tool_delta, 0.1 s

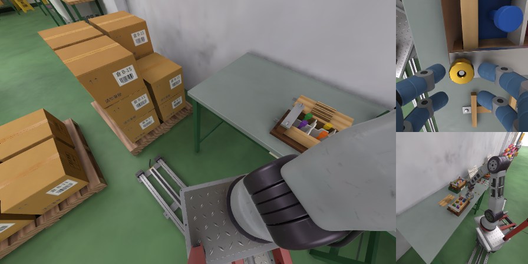R 564 421 148, 8 99 -9, 73 0 68, 35, tips 18 -25 147, 18 26 147, -18 25 147, -18 -25 146. Base. Camera 519, 0 83 56, 100 0 0

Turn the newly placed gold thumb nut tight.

R501508500494500449499t500499500i500500500m500500500r500500500
